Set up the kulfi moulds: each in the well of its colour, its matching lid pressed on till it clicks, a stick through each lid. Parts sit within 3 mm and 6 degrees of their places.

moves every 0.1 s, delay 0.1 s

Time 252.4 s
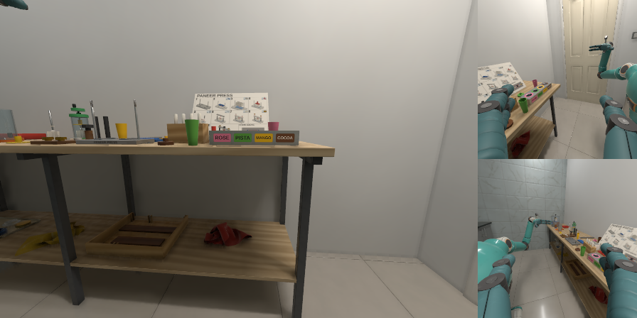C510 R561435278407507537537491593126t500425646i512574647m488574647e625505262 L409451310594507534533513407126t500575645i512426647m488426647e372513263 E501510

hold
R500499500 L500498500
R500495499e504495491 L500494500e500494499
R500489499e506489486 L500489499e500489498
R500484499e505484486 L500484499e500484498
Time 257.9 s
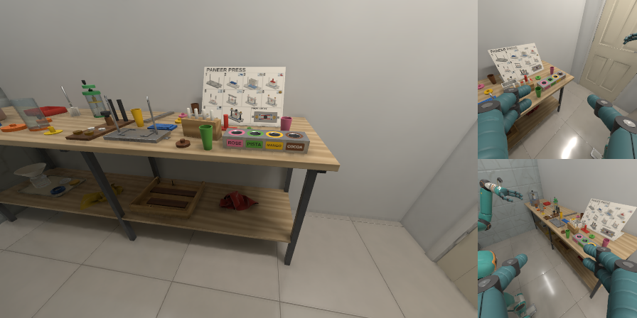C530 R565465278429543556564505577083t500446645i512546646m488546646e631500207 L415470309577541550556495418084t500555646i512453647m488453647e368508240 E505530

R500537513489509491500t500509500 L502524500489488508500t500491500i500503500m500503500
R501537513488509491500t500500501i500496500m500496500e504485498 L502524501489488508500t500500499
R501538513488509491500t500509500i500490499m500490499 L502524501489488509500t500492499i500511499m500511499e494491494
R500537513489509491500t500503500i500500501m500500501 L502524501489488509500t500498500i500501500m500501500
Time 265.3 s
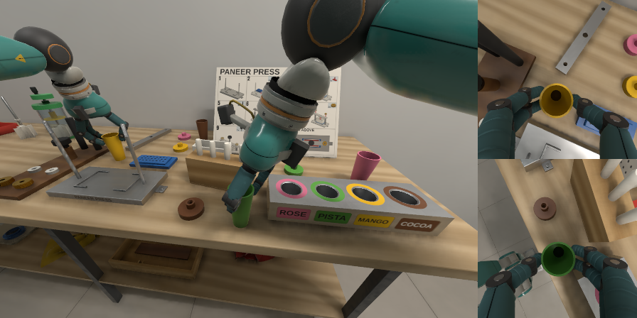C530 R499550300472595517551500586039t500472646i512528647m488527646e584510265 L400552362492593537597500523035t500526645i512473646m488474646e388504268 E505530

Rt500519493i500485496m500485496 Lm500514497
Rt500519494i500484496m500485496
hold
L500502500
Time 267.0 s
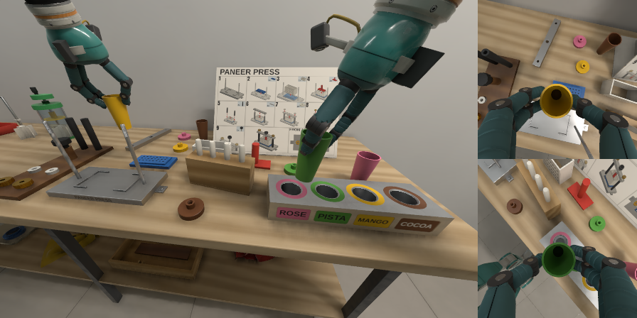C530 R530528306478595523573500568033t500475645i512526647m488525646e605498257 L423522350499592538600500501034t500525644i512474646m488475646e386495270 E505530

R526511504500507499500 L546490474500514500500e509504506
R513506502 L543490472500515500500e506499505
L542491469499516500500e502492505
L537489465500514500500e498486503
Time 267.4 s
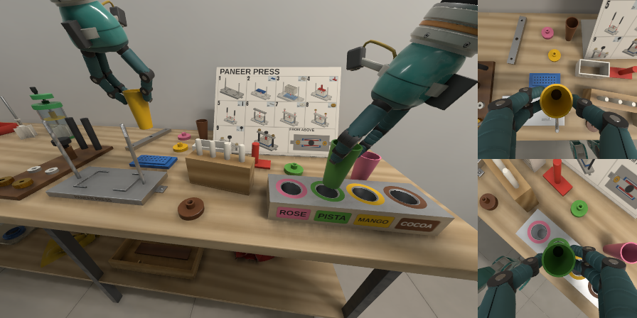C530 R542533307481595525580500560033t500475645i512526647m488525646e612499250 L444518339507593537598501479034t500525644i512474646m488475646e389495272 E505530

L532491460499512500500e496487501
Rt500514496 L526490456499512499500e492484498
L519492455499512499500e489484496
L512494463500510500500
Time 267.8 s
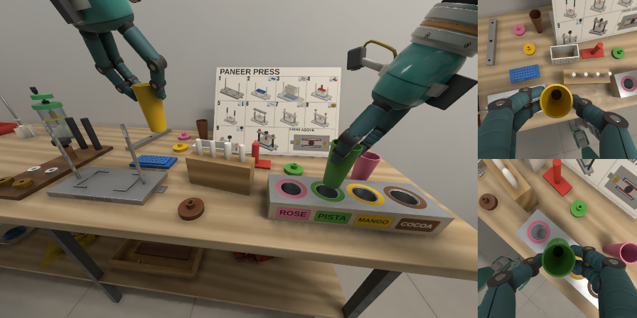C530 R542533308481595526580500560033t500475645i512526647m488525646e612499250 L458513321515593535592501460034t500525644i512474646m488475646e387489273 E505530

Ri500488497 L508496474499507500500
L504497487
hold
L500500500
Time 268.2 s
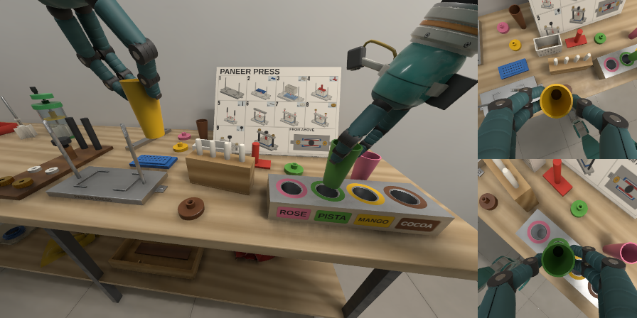C530 R542533307481595526580500560033t500475645i512526647m488524646e612499250 L462511309518593533587501450034t500525644i512474646m488475646e385486272 E505530

Rt500514496i500489497m500489497
R500502501
R499510502 L500500500500501500500
R499519502499501499500
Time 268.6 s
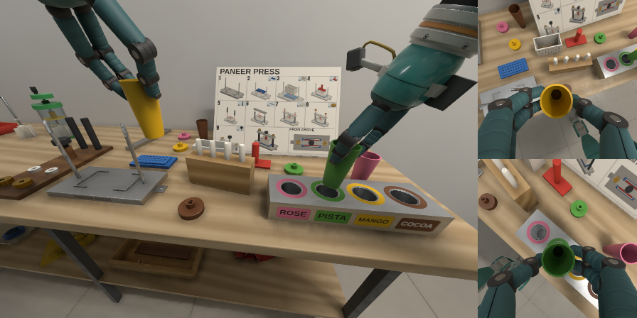C530 R542534308481595526580500560033t500474645i512526647m488524646e612499250 L462511309518593532587500450034t500525644i512474646m488475646e385486272 E505530

R499525501
R499525500500500500500t500513496m500490497
R500523499e501508494
R501520499
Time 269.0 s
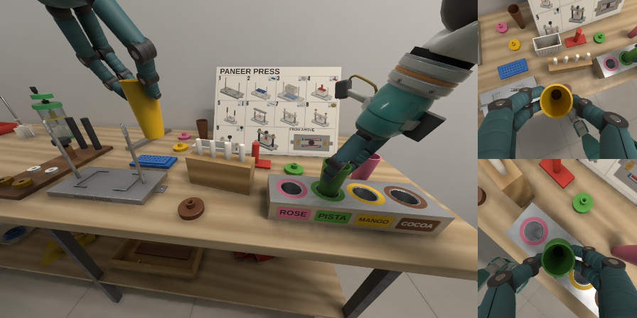C530 R542544308482595525580500559033t500474645i512526647m488524646e611504249 L462511309519593532586500450034t500525644i512474646m488475646e385486272 E505530

R500512500
hold
hold
hold
R501501499t500511497i500491498m500492498
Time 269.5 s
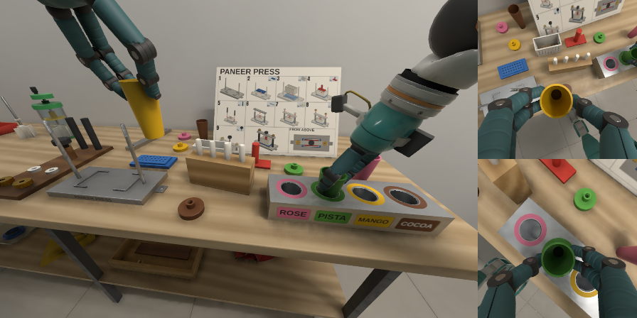C530 R542548309482595525580500559033t500474645i512526646m488524646e611506248 L462511309519593532586500450034t500525644i512474646m488475646e385486272 E505530

R501500499t500504499i500497499m500497499
Rt500499500i500501500m500501500
Rt500498500i500502500m500502500
Rt500497500i500503500m500503500
Rt500496500i500504500m500504500
Rt500491500i500508500m500509500
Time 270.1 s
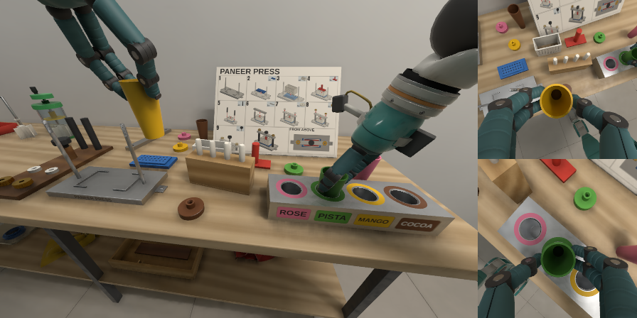C530 R542548308482595525580500559040t500471645i512529647m488527646e611505247 L462511309519593532586500450034t500525644i512474646m488475646e385486272 E505530

hold
Rt500497500i500503500m500504500
R499498500t500491500i500508500m500509500
R499495500i500508500
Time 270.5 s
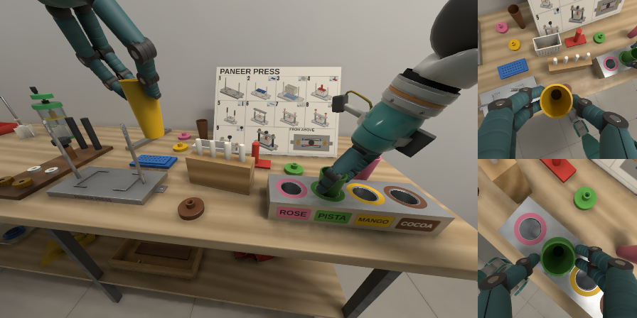C530 R542548308482595525580500559053t500464645i512535647m488535646e611505247 L462511309519593532586500450034t500525644i512474646m488475646e385486272 E505530

R500484501m500507500 Li500514497m500515496
R502474500 L501500500
R509469498
R518470495500502500500 L500500500
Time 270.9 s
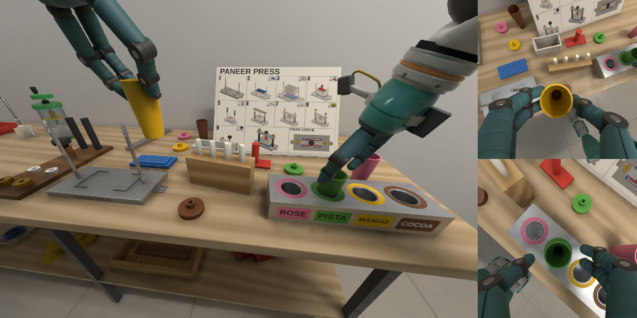C530 R542540308482595525580500560068t500456645i512542647m488542646e611503249 L462511309519593532586500450034t500525644i512474646m488475646e385486272 E505530

R525476491501508500500
R530482489501514501500
R535486487501516501500
R538487487501516501500
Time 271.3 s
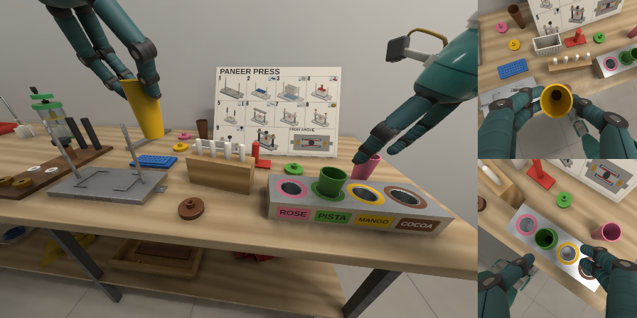C530 R554530304485594529588500547069t500456645i512543647m488542646e618496243 L462511309519593532586500450034t500525645i512474646m488475646e385486272 E505530

R532490489500513501500
R522493492500509500500
R512496496
R504499499500501500500
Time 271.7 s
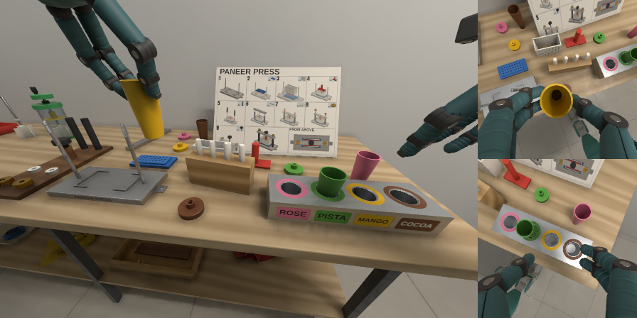C530 R567526300489594532595500531069t500456645i512543647m488542646e626491232 L462511309519593532586500450034t500525645i512474646m488475646e385486272 E505530

hold
hold
E502501
E518507
E542516
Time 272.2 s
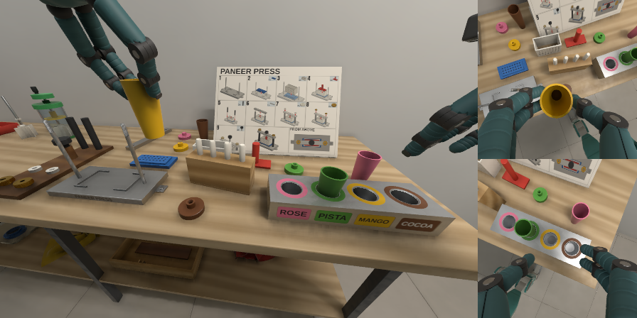C530 R568525299489594532595500530069t500456645i512543647m488542646e627490231 L463511309519593532586500449034t500525645i512474646m488475646e386486273 E505530

E560523
E559522
E539515
hold
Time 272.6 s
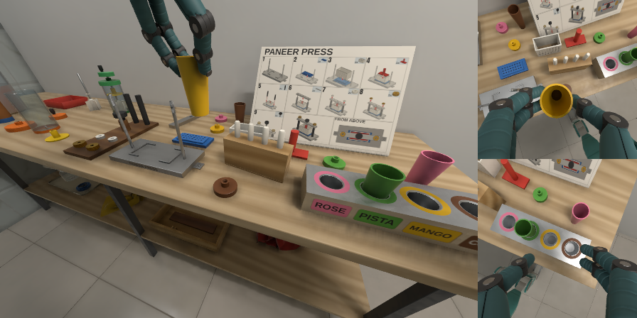C535 R582523281497594534600500508069t500456645i512543647m488542646e625488201 L483508315526593527572500431034t500525645i512474646m488475646e399484297 E518535

hold
hold
hold
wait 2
B500500498
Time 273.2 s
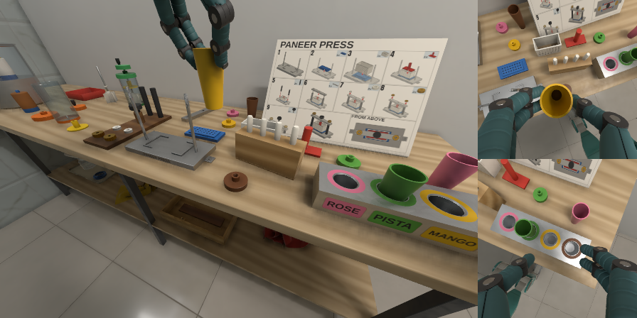C536 R585523278498594534600500504069t500456645i512543647m488542646e624488196 L486508315527593526569500428034t500525645i512474646m488475646e402484301 E521536

B503502490
B507505477
B511509463
Lt500483495 B514511450
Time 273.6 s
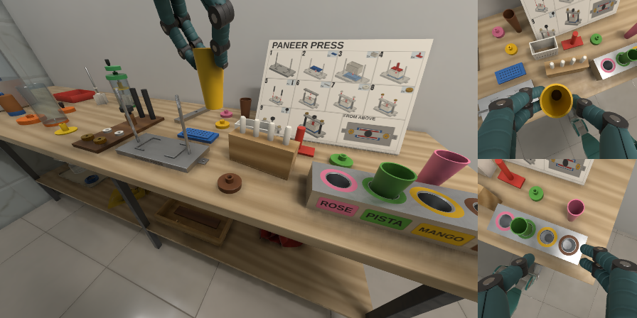C536 R585523278498594534600500504069t500456645i512543647m488542646e624488198 L486508315527593526569500428034t500525645i512474646m488475646e401484299 E521536

B518513440
B520514433
B521515429
R500500501 B521515429
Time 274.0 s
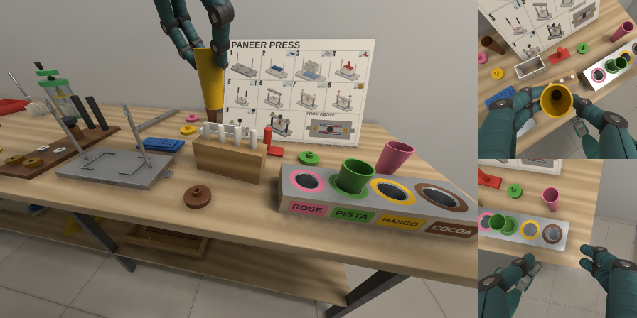C536 R585523278498594534600500504069t500456645i512543647m488542646e624488199 L486508315527593526569500428034t500526645i512475646m488475646e400484297 E521536

B521514431
B519513436
Lt500484495m500513496 B516512445
B513510456
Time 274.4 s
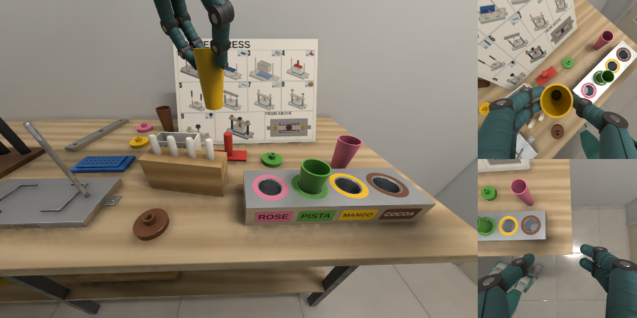C536 R585523278498594534600500504069t500456645i512543647m488542646e624488198 L486508315527593526569500428034t500526645i512475646m488475646e401484298 E521536

B509507468
B505503482
hold
hold
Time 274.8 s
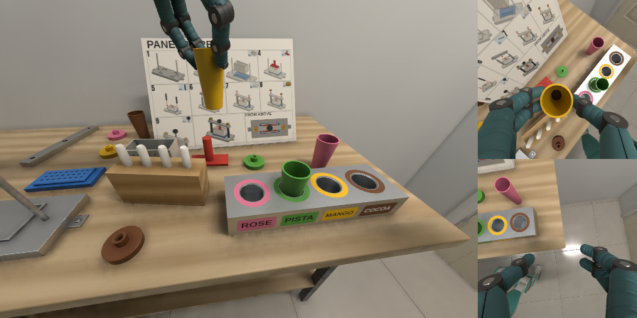C536 R585523278498594534600500504069t500456645i512543647m488542646e624488196 L486508315527593526569500428034t500526645i512475646m488475646e402484300 E521536

hold
hold
hold
hold
